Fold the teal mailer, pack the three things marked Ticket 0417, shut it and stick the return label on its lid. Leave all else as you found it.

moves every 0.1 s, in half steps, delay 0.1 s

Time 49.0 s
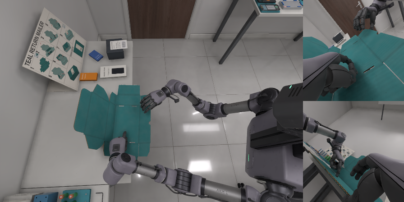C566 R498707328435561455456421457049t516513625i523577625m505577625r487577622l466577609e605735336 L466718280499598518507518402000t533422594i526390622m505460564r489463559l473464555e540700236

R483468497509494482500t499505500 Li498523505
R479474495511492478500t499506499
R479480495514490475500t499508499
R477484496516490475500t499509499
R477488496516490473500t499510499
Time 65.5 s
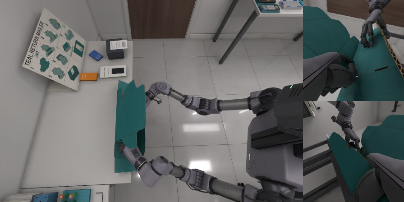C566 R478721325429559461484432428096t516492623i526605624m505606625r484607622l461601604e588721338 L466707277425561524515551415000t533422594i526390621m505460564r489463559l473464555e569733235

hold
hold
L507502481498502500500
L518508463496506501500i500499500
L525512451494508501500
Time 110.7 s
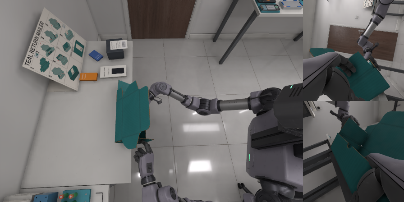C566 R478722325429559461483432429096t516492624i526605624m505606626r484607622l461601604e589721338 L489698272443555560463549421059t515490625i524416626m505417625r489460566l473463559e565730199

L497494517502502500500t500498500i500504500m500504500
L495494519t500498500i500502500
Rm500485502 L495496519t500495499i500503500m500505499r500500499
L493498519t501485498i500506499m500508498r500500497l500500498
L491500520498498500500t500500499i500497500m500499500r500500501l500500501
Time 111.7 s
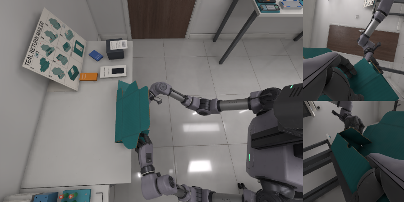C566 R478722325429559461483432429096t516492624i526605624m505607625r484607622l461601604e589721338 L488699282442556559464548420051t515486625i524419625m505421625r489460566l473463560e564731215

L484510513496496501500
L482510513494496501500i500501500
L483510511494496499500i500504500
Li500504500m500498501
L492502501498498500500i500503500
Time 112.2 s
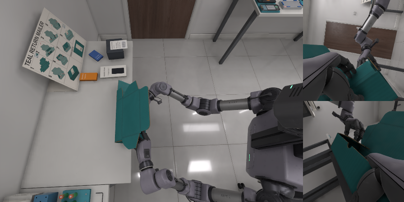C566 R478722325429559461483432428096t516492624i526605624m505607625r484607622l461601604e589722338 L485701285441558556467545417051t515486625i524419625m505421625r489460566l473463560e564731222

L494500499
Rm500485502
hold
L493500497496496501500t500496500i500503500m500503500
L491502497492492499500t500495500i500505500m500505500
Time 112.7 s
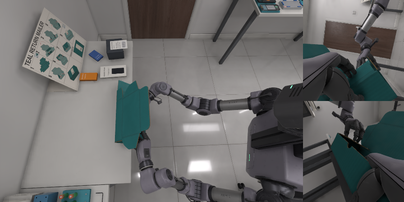C566 R478722325429559461483432429096t516492624i526605624m505607625r484607622l461601604e589721338 L485701284440559554468544416050t515486625i523421625m505420625r489460566l473463560e564731223

L491502497488488498500t500495500
L489502496484486499500t500495500i500499500m500500499
L489502496484486499500t501493499i500503500m500503499r500500499l500500499
L489500496486486498500r500500498l500500498
L489500496484486499500i499507499m500506499
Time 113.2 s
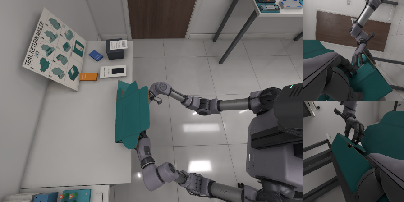C566 R478722325429559461483432428096t516492624i526605624m505607625r484607622l461601604e589721338 L484702283436566540479534408040t515478624i523424626m505422625r489460565l473463559e565731232

L489502496484486501500t500497499m500506499
L489504496484486501500t500496499i500505499m500505499r500500499
L489504494484484499500m500504500l500499499
L487504494486486498500
L485506494488488498500
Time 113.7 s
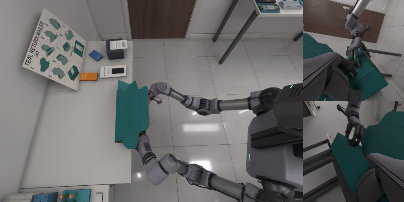C566 R478722325429559462483433428096t516492624i526605624m505607625r484607622l461601604e589721338 L482704283433570523490522403034t516474623i523425625m505424625r489460563l473462557e566728243

L485508496488488500500
L486508498488490500500
Rm500484502 L488504498492494499500t500499500i500504500m500503499
Lt500498500m500503500
Li500503500
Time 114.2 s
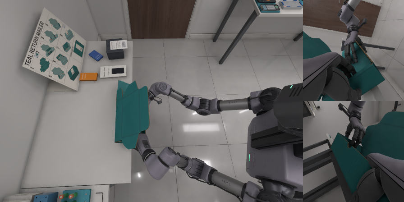C566 R478722325429559462483432428096t516492624i526605624m505607625r484607622l461601604e589721338 L481705282432572513497515401030t516473623i523428625m505427624r489460563l473462557e567726249

R495498497500500500500 L495498497m500502500
hold
Lt500498500i500504500m500503500
Rm499495500
Rm499497500
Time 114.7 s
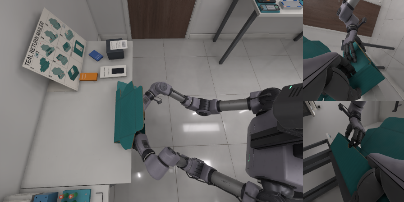C566 R477720325428559462483433428094t516492623i526605624m505597627r484606622l461601604e589722337 L480705282432572513497515401027t516470623i523428625m505429625r489460563l473462557e567726249

Rm499499500 Lt500499500i500505499m500503499
R494514499498498498500m499501500 L498502498
R489526498495496495500m499502500 L498504498498500500500
R487536496495494493500m499503500 L498506498496498501500
R485536494495494493500m499502500 L492510499494494499500i500503500
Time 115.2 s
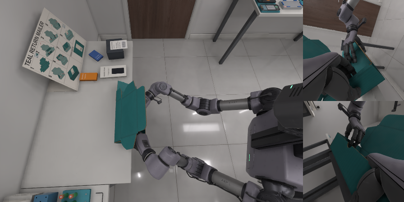C566 R477722325429559461483432429096t516492623i526605624m505604625r484606622l461601604e588721338 L481705283432572512498514401025t516470623i523430625m505430624r489460563l473462557e568726250

Rm499500501 L488510498494494499500t500497500i500503500m500502500
Rm499497502 L489504498500500502500t500496499i500503500m500502500
Rm499495503 L493498495509508503500t500494499i500504500m500503500r500499499
R485524492m499494503r500498500 L493498493512512502500t501493498i500504499m500504499l500500499
Rm499493503 L493496493512512502500t501492498i500505499m500505499
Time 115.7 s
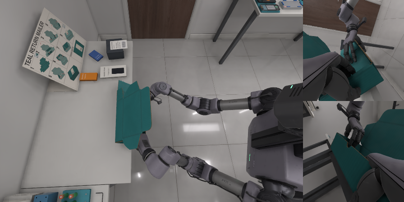C566 R478722325429558461483431429096t516492624i526606624m505610624r484608621l461601604e589721338 L481707282432572515496516401022t515469623i522432625m505432625r489459563l473462557e567727247

Rm499492503r500497501 L495494495512512502500t501491498i500506499m500506499r500500499
L495494497514514502500t501490498i500506499
Rm499491503 L495494495514514502500t501488497i499507498m500506498
Rm499491503r500497501 L497494494512512502500t501486496i499507498m500506498r500500499l500500499
Rm499490503 Lt501484495i499507498m500507498
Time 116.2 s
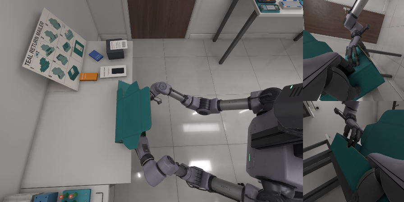C566 R478722325429558460483431430096t516492624i526606624m505609625r484607622l461601604e589721338 L481706282434569530485527405018t515468623i522435625m505435625r489459562l473462556e566730236

Rm499490503 Lt502483495i499507499
Rm499489503 Lt502482494i499507499m500506498
Lt502480493i499507498m500507498r500500499
L494494501t502482494
Rm499488503 L494494503496496501500t501493498i500503499m500502499
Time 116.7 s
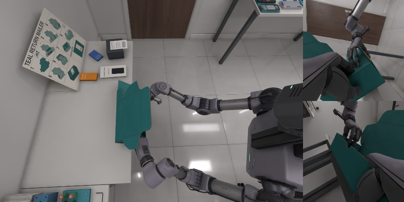C566 R478722325429558460483431430096t516492624i526606624m505609625r484607622l461601604e589721338 L481706282434568531484528405015t515467624i522438625m505437625r488459560l473462555e565730235

L493496505492492499500t500501500i500499500m500499500r500500501
L493496507488488500500
Rm499487502 L493498505486486498500i500498500m500498500
Rr500498500 L491500506486486498500t500499499
L490500504484486499500t500499499i500498500m500497500
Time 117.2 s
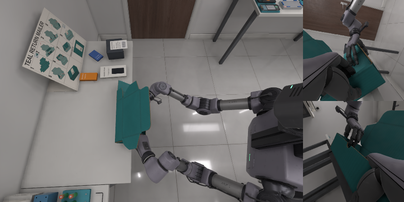C566 R478722325429558460483431429096t516492624i526606624m505608625r484606622l461601604e588721338 L481706283432571518494519402022t515472624i522435625m505434625r489459561l473462555e567728246

Rm499487502 L490500504484486499500t500504499i501494500m500494500r500500501l500500501
Rm499486503 L490500504486488498500t500506500i501492500m500492500r500501503l500501503
L488502502490492500500t500507500i501492500m500492500r500501503
L488504498t500504501r500500503l500500503
Rm499485502 L487504496498498500500r500500502
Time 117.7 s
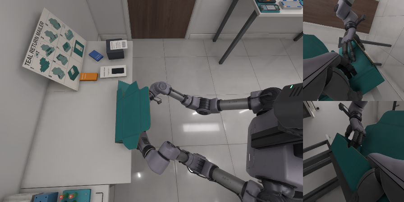C566 R478722325429558460483431429096t516492624i526606624m505608625r484606622l461601604e588721338 L480707284432573505502509400040t515479624i523425625m505424625r489460564l473463558e569724255

L487506496t500499500l500500501
Rr500499501 L485508496t500499500i500501500r500500503
Rm499485502r500500501 L483512497m500502500
L483514495i500502500m500503500
Rm499484502 L483516495i500503500
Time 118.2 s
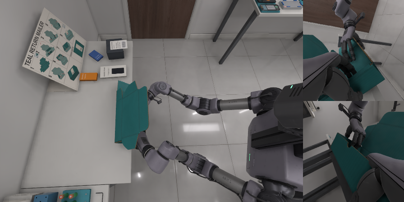C566 R478722325430559461483432429096t516492624i526606624m505608625r484606622l461601604e588721338 L479707284431572505502509400039t515479624i523425625m505425625r489459562l473462559e569724255

Li500503501m500502501r500500505
Li500503501m500502501r500500506
Rr500501499 L487516494
Lr500500507
Lr500500508
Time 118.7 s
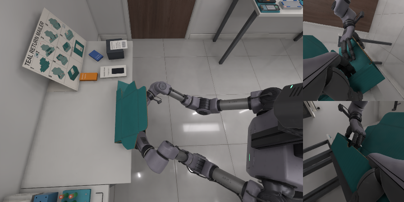C566 R477722325430560461482432428096t516492624i526606624m505607625r484606622l461601604e588720338 L478707284431572505502509400036t515479624i523428626m505427626r489459561l473462559e569724255

Rm499484502 Lt500498500i500504499m500501499r500501508
L487514494t500495500i500503499r500501506
L489514492r500501505
Rm499483501 Lt500496500
L488512490t501490498i499507499m500505499r500501504
L490512489t503473491i499515496m500513496r500500502l500500498
